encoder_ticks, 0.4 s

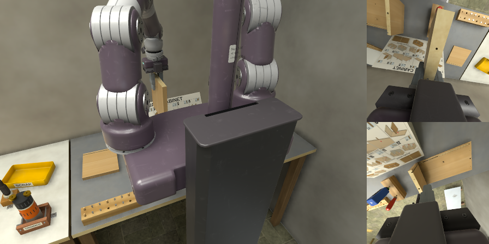R joints 15 15 49 94 0 23 -3, 383 -276 1122, -1 0 -100, -20 -98 0, 0. L joints -26 15 42 73 -1 49 -152, 441 2 1227, 1 1 -100, -1 100 1, 22. Torso joints 966. Base. Camera -429 237 1659, 76 -31 -57, -39 -92 -2
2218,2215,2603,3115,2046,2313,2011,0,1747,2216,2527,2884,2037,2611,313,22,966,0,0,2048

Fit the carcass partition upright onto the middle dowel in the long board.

2218,2215,2603,3115,2047,2312,2010,0,1742,2222,2523,2877,2045,2616,299,0,966,0,0,2048
